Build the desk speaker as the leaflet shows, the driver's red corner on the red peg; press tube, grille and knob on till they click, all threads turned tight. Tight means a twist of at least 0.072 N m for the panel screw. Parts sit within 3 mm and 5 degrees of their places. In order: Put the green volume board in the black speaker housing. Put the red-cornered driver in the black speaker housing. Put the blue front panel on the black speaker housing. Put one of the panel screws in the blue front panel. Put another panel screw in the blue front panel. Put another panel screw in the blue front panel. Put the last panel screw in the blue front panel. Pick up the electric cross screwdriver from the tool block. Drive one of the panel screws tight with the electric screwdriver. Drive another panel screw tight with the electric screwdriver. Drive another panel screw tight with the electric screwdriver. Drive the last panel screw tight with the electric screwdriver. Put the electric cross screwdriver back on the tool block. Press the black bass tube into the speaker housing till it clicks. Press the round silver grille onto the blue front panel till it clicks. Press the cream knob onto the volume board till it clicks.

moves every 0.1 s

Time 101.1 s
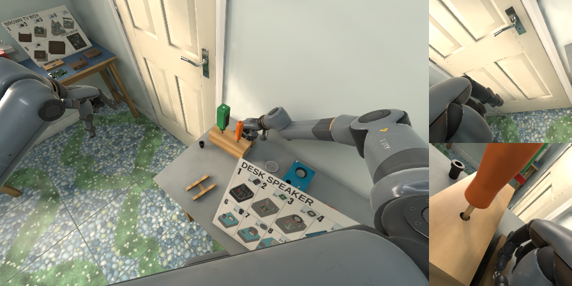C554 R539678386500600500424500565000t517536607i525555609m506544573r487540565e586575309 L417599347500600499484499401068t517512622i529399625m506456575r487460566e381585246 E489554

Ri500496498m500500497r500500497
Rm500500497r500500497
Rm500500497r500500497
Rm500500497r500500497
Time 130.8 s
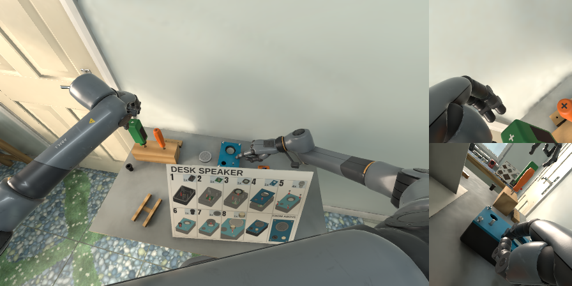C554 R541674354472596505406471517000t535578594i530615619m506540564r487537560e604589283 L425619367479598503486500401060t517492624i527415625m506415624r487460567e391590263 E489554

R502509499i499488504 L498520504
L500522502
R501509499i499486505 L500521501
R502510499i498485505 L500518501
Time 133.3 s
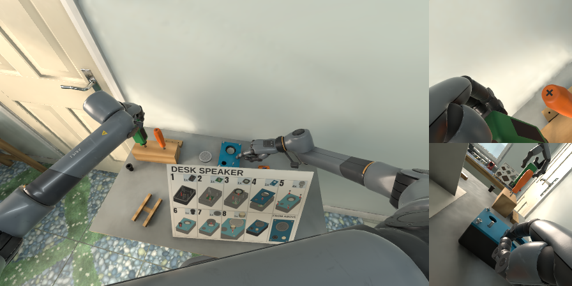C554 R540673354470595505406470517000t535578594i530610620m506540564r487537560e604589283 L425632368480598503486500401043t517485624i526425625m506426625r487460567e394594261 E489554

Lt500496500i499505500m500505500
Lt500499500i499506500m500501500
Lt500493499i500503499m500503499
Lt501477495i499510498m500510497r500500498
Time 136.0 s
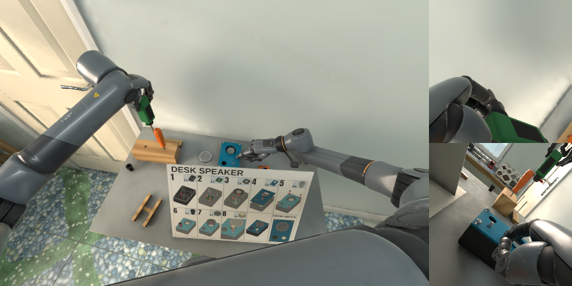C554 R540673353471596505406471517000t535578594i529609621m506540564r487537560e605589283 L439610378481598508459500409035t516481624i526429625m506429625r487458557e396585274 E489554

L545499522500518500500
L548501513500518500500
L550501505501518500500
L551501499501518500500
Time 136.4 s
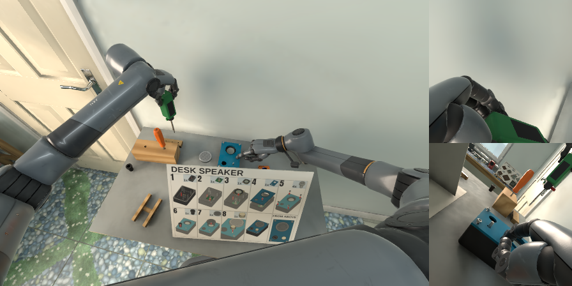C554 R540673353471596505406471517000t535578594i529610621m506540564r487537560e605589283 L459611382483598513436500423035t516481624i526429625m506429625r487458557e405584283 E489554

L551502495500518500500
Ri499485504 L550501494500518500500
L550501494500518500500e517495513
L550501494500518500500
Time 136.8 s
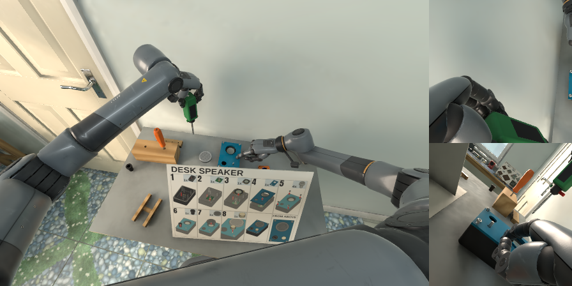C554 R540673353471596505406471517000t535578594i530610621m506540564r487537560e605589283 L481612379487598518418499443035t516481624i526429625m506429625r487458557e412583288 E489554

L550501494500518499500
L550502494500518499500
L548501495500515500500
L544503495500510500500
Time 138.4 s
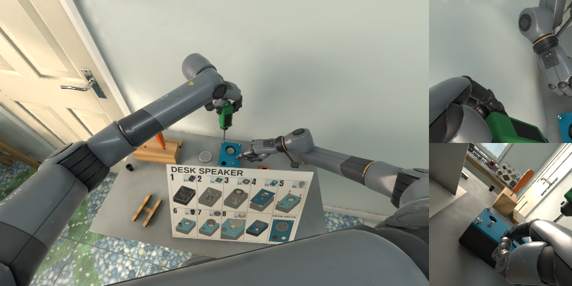C554 R540673353471596505406471517000t535578594i530611621m506540564r487537560e604589283 L512618374492598520406499466035t517481624i526429625m506429625r486457557e431582296 E489554

L501506501
L500504501
hold
R503510499i498483504
hold
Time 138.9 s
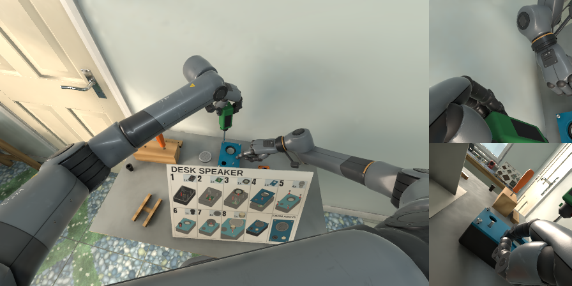C554 R540673354471596505406471517000t535578594i530610621m506540564r487537560e604589283 L512619375491598520406499466035t518481624i526429625m506430625r486457557e431582296 E489554

hold
L500500502
L500499501
L499499501
L499499500
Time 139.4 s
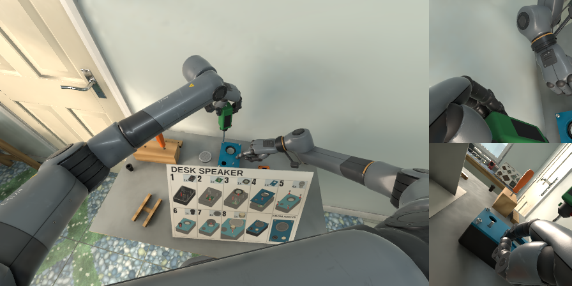C554 R540673353471596505406470517000t535578594i530610620m506540564r487537560e604589283 L511619374491598520406499466035t518481624i526429625m506430625r486457557e431582295 E489554

L500500500
L501501501
L501502501
L501502501
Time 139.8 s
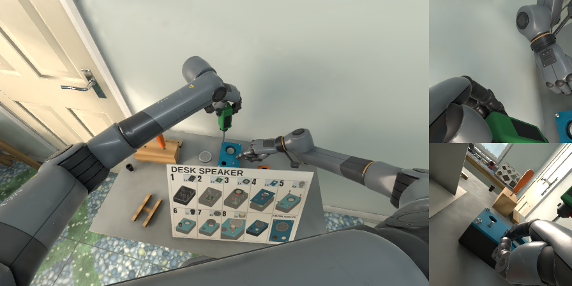C554 R540673354471596505406470517000t535578594i530610620m506540564r487537560e604589283 L511620374491598520406499466035t518481624i526429625m506430625r486457557e431583295 E489554

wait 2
L500502501
L500504501t504460486
L500505501
L500506502
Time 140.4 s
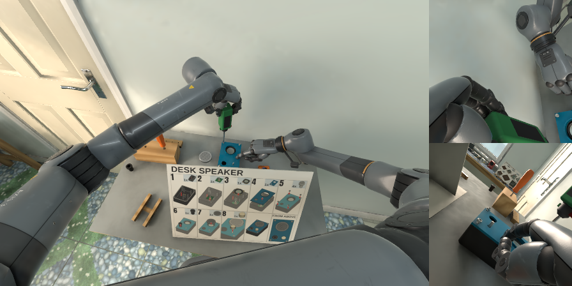C554 R540673354471596505406471517000t535578594i530610620m506540564r487537560e604589283 L511620374492597521406499466035t517481624i526429625m506430625r486457557e431583295 E489554

Ri498483505 L500506502
R504510499 L500507502
hold
hold
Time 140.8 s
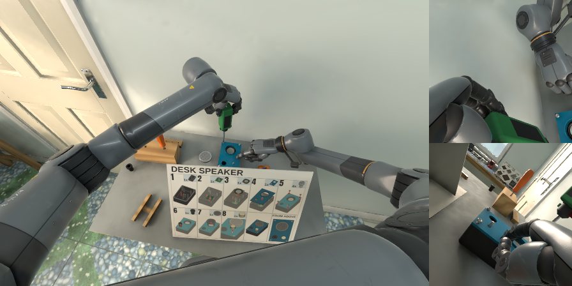C554 R540673354471596505406471517000t535578594i530610621m506540564r487537560e604589283 L511620374492597521406499466035t517481624i526429625m506430625r486457557e431583295 E489554

hold
hold
L500507501
hold
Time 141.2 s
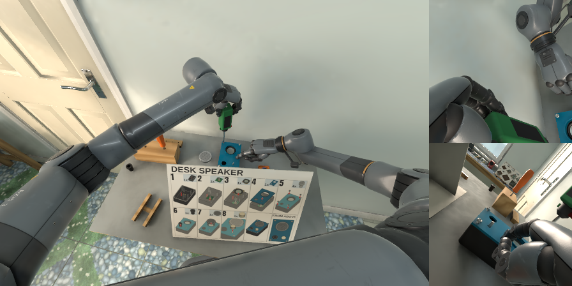C554 R540673354471596505406471517000t535578594i530610621m506540564r487537560e604589283 L512620374492597521406499466035t517481624i526429625m506430625r486457557e431583295 E489554

hold
L499507502
hold
L499508502
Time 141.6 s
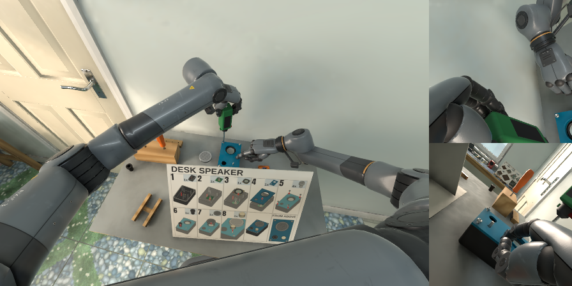C554 R540673354471596505406471517000t535578594i530610621m506540564r487537560e604589283 L511620374492597521406499466035t517481624i526429625m506430625r486457557e431583295 E489554

hold
L500507502
Ri498482504
hold
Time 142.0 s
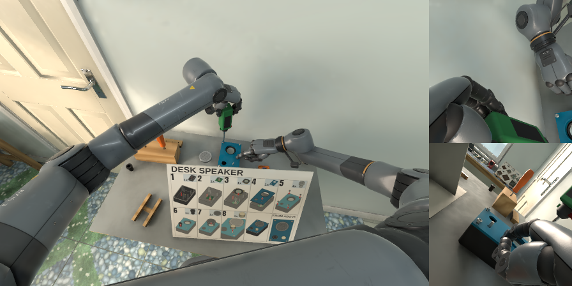C554 R540673354471596505406471517000t535578594i530610621m506540564r487537560e604589283 L512620374492597521406499466035t517481624i526429625m506430625r486457557e431583295 E489554

L499507502
hold
hold
L500508502
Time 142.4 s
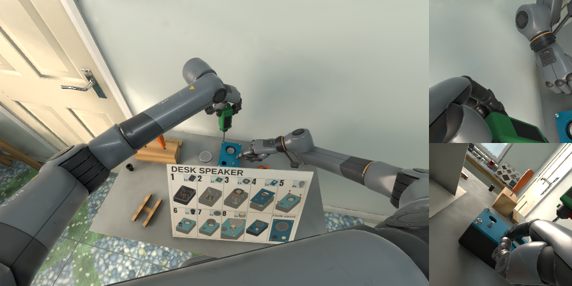C554 R540673354471596505406471517000t535578594i529610620m506540564r487537560e604589283 L511620374492597521406499466035t517481624i526429625m506430625r486457557e431583295 E489554

Ri498483505
hold
hold
hold
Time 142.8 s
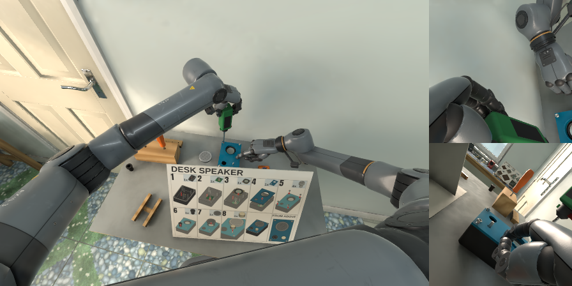C554 R540673354471596505406471517000t535578594i530610621m506540564r487537560e604589283 L512620374492597521406499466035t517481624i526429625m506430625r486457557e431583295 E489554

hold
hold
hold
hold
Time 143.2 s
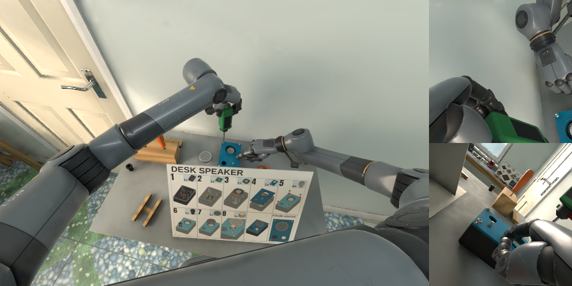C554 R540673354471596505406471517000t535578594i530610621m506540564r487537560e604589283 L512621374492597521406499466035t517481624i526429625m506430625r486457557e431583295 E489554

hold
hold
L499508501
hold
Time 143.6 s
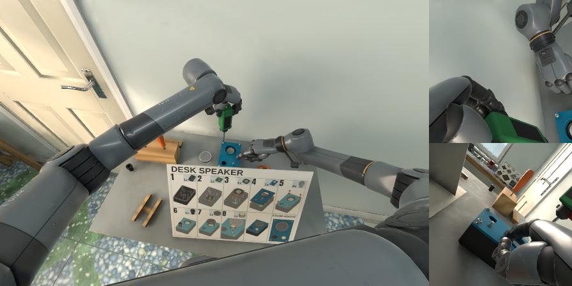C554 R540673354471596505406471517000t535578594i530610621m506540564r487537560e604589283 L511621374492597521406499466035t517481624i526429625m506430625r486457557e431583295 E489554

hold
hold
hold
hold
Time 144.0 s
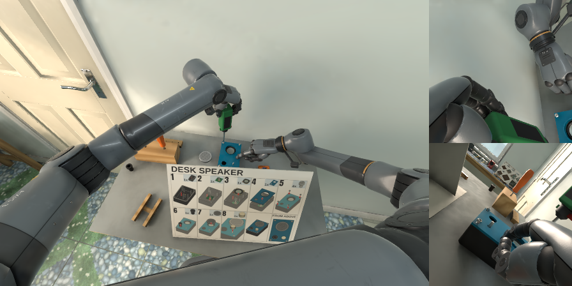C554 R540673354471596505406471517000t535578594i530610621m506540564r487537560e604589283 L511621374492597521406499466035t517481624i526429625m506430625r486457557e431583295 E489554

hold
hold
hold
Ri498482504 L500507502
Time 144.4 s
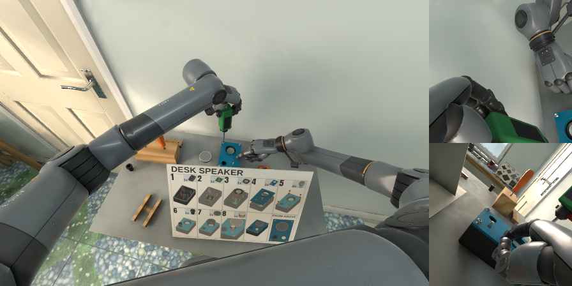C554 R540673354471596505406471517000t535578594i530610621m506540564r487537560e604589283 L511621374492597521406499466035t517481624i526429625m506430624r486457557e431583295 E489554

hold
hold
hold
Ri498483504 Lt501460486
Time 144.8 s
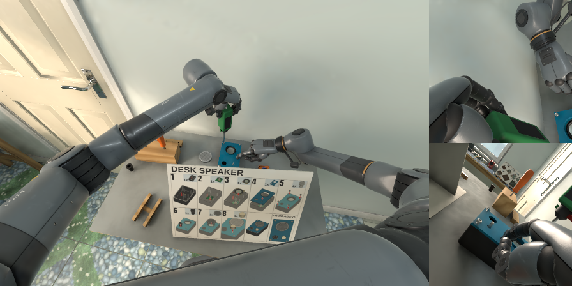C554 R540673354471596505406471517000t535578594i529609621m506540564r487537560e604589283 L511621374491597521406499465035t522482624i526429625m506432624r486457557e431583295 E489554

hold
hold
Lt495460485m500517492
hold
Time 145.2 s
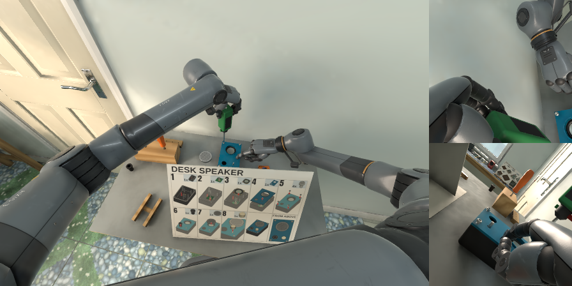C554 R540673354471596505406471517000t535578594i529609621m506540564r487537560e604589283 L511621375491597521407499464034t523482624i526429625m506432624r486457557e431583295 E489554

L501507501499499500500
L501507501499492500500
L501506501499487500500t495460486
L501506501499486500500
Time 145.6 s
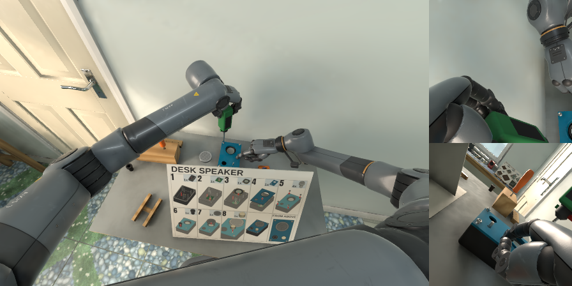C554 R540673354471596505406471517000t535578594i529609620m506540564r487537560e604589283 L511621374488598518413499451035t517481623i526429625m506430624r486457557e432585294 E489554

Ri498484505 L501505502500485500500
L501504502500485500500
L501504502499488501500
L500504502499494501500t506460486i499520494m500521491
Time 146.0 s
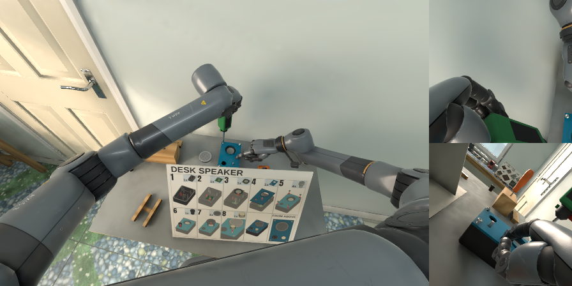C554 R540673354471596505406471517000t535578594i530611620m506540564r487537560e604589283 L512621375485598516424499435035t512482623i526431624m506429624r486457557e434587293 E489554

hold
L499503501
hold
R503510499 L499503501
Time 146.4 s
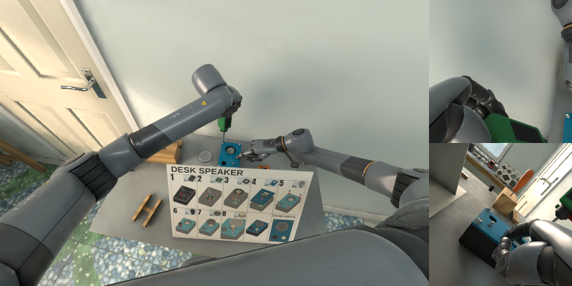C554 R540673354471596505406471517000t535578594i530611621m506540564r487537560e604589283 L512621375485598516424500435035t512482623i526431624m506429624r486457557e434587293 E489554

L500501501t508460486m500521492e497495503
Ri498482505 L500499501e497493504
L500497502e498495503
L500490498
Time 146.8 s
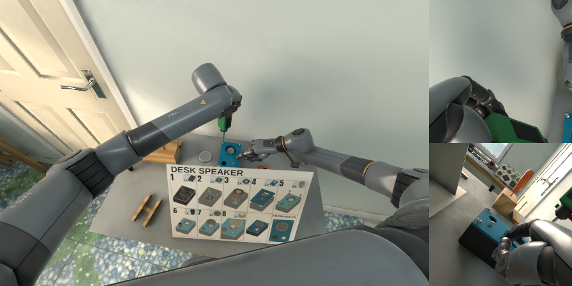C554 R540673353471596505406470517000t535578594i530610621m506540564r487537560e604589283 L511620374485598516424499435035t515482623i526430624m506430624r486457557e433585294 E489554

Ri498482504 L500480489500503501500
L501479475500507500500
L502487460499512500500t507459486
L507495452499515500500
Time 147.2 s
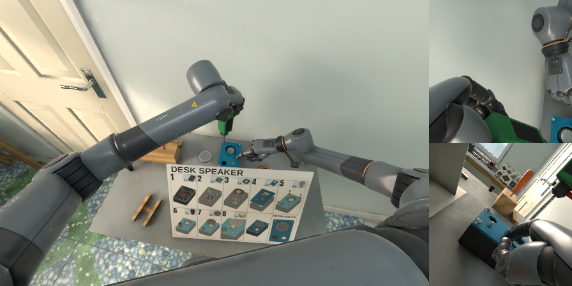C554 R540673354471595505406470517000t535578594i529609621m506540564r487537560e604589283 L512613361487598518416499445035t515482623i526430624m506430624r486457557e427586292 E489554

L515499452500516500500
L523501457500515500500
L527501466499513501500
L525504474499510501500
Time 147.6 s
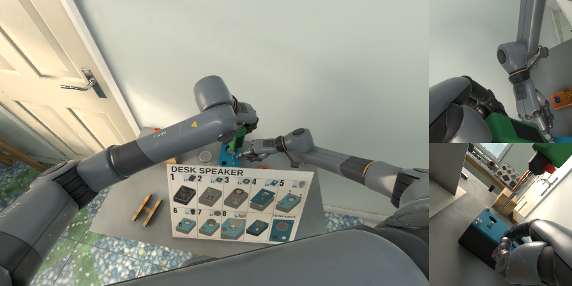C554 R540673354471596505406470517000t535578594i529609621m506540564r487537560e604589283 L521614344491597521407499463035t516482624i526430624m506430624r486457557e424590289 E489554

L518508484
L510509491499502499500
hold
Ri498483505
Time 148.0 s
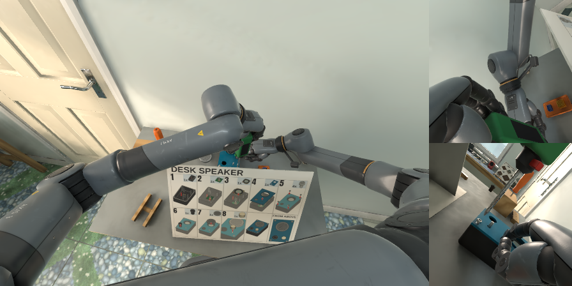C554 R540673354471596505406470517000t535578594i529609620m506540564r487537560e604589283 L524616340492598520406499466035t516482624i526430624m506430624r486457557e426591289 E489554

L501500501500500500500
hold
Ri498483505
L500501502
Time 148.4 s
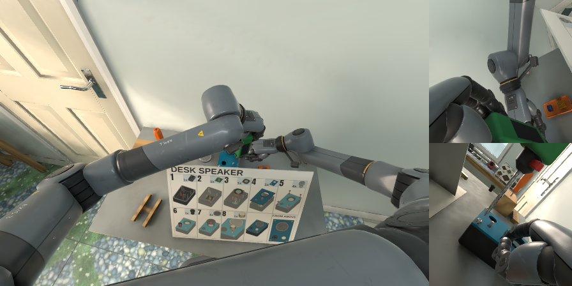C554 R540673354471596505406470517000t535578594i530610621m506540564r487537560e604589283 L524616340492598520406499466035t516482624i526430624m506430624r486457557e426591289 E489554

L501505503499500500500
L501508503
L501508503499500501500
L501506502t507459486
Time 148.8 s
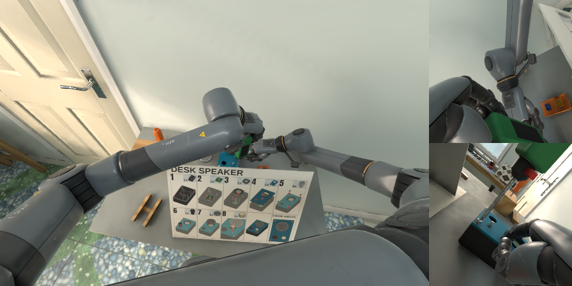C554 R540673354471596505406470517000t535578594i530610621m506540564r487537560e604589283 L524620341491598519406498466035t516482624i526430624m506430624r486457557e427592288 E489554

hold
Ri499483504
hold
hold
L500501502
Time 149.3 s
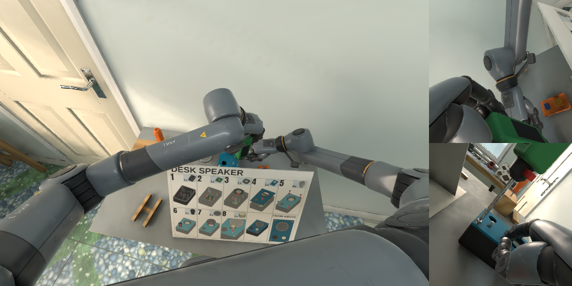C554 R540673354471596505406470517000t535578594i529610621m506540564r487537560e604589283 L525620341491598519406498466035t518482624i526430625m506430624r486457557e427592288 E489554

L500503502
L500505501
L500506501
R504510499
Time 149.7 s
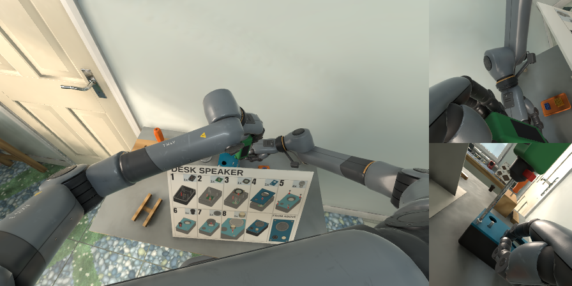C554 R540673354471596505406471517000t535578594i529610621m506540564r487537560e604589283 L525620341491598520406498466035t518482624i526430624m506431624r486457557e427592289 E489554

L500507502
Ri499484504
hold
hold
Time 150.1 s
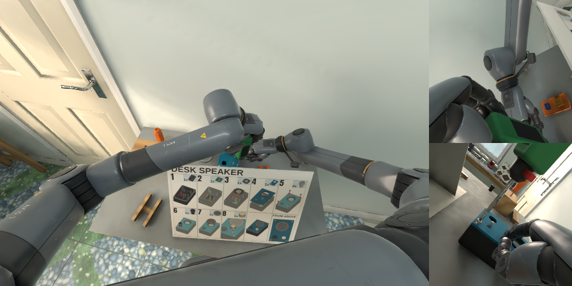C554 R540673354471596505406471517000t535578594i529610621m506540564r487537560e605589283 L525620341491598520406498466035t517482624i526430624m506431624r486457557e427592289 E489554

hold
L500507502
hold
Ri499485505
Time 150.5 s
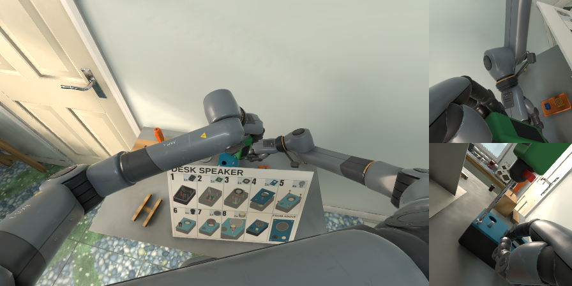C554 R540673354471596505406471517000t535578594i529610621m506540564r487537560e605589283 L525620341491598520406498466035t517482624i526430624m506431624r486457557e427592289 E489554

hold
hold
L500507501
Ri499485504
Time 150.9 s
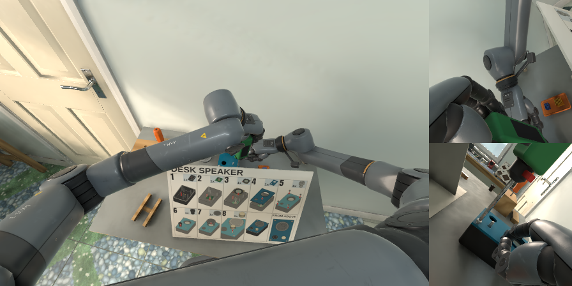C554 R540673354471596505406471517000t535578594i530611621m506540564r487537560e604589283 L525620341491598520406498466035t517482624i526430624m506431624r486457557e427592289 E489554

Ri499484504
Ri499485504
Ri499484504 L500507502
Lt504459486
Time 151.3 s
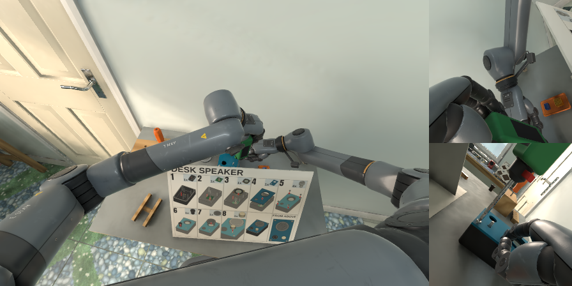C554 R540673354471596505406471517000t535578594i530610620m506540564r487537560e605589283 L525620341491598520406498466035t517482624i526430624m506431624r486457557e427592288 E489554

hold
L499507502
hold
hold
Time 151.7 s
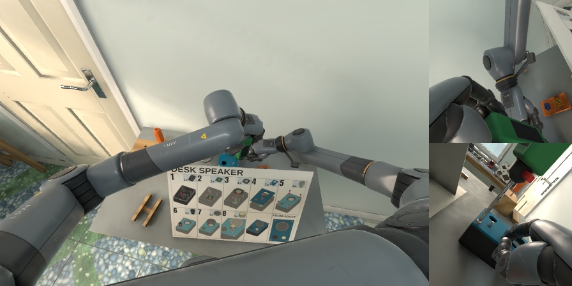C554 R540673354471596505406471517000t535578594i530610620m506540564r487537560e604589283 L525621341491598520406498466035t516482624i526430624m506430624r486457557e427592288 E489554

L500507502
hold
hold
hold
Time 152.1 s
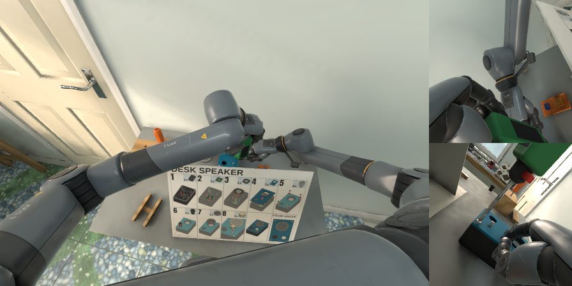C554 R540673354471596505406471517000t535578594i530610620m506540564r487537560e605589283 L525621341491598520406498466035t516482624i526430624m506430624r486457557e427592288 E489554

L499507502
Ri499484505
hold
L500507501
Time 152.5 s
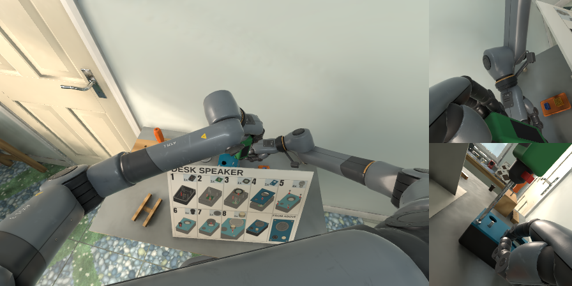C554 R540673354471596505406471517000t535578594i530610621m506540564r487537560e605589283 L525621341491598520406498466035t516482624i526430624m506430624r486457557e427592288 E489554

hold
hold
L499507502
Lt507459486
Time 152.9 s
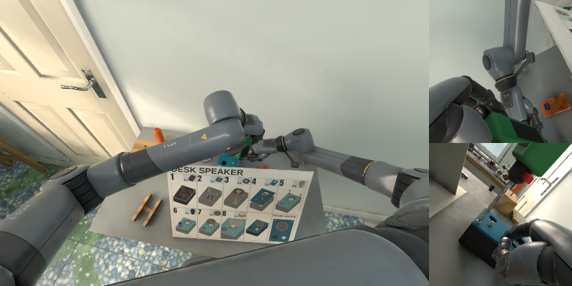C554 R540673354471596505406471517000t535578594i530610621m506540564r487537560e605589283 L525621341491598520406498466035t516482624i526430624m506430624r486457557e427592288 E489554

Ri499484504 L499508502
hold
Ri499483504
L500507502
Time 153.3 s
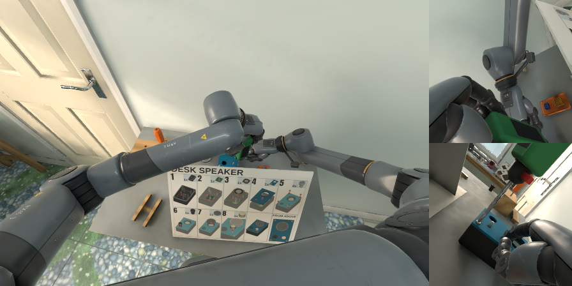C554 R540673354471596505406471517000t535578594i530610621m506540564r487537560e605589283 L525621341491598520406498466035t519482624i526430625m506431624r486457557e427592288 E489554

L500507502
Lt499459485i498521493m500516493
Ri499485504 Lt494459486i498522493
hold
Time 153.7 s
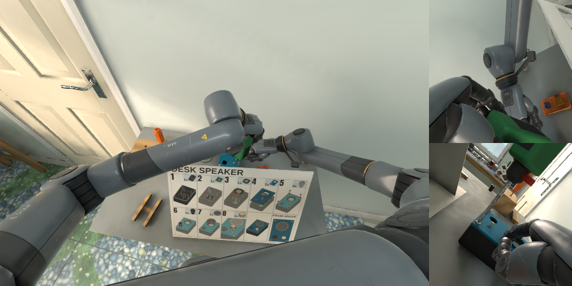C554 R540673354471596505406471517000t535578594i529608621m506540564r487537560e605589283 L525621341490598519407498464034t527482623i526428625m506434624r486457557e427592288 E489554

Lt491460486i498523493m500514494
hold
Ri499486504 L501507501t491460486
hold
